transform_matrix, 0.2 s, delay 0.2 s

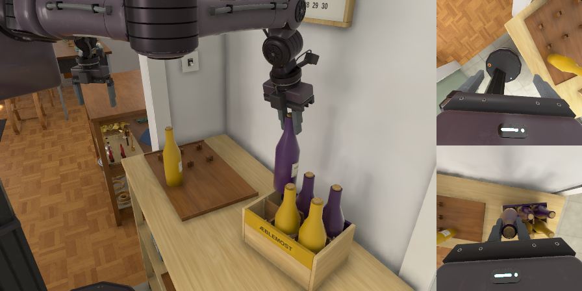R 479 -537 331, 26 -3 -97, -13 -99 0, 28. L 305 107 304, 0 0 -100, 49 -87 0, 110. Base. Camera -168 -887 660, 65 60 -47, 67 -74 -3
right matrix: 0.958 -0.127 0.258 0.479 -0.123 -0.992 -0.031 -0.537 0.260 -0.002 -0.966 0.331; gripper: 0.028
left matrix: 0.869 0.495 -0.004 0.305 0.495 -0.869 0.002 0.107 -0.003 -0.004 -1.000 0.304; gripper: 0.110
base: 0.000 0.000 0.000

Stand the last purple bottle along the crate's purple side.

right matrix: 0.959 -0.127 0.255 0.479 -0.120 -0.992 -0.042 -0.535 0.258 0.010 -0.966 0.312; gripper: 0.000
left matrix: 0.869 0.494 -0.004 0.305 0.494 -0.869 0.000 0.108 -0.004 -0.002 -1.000 0.304
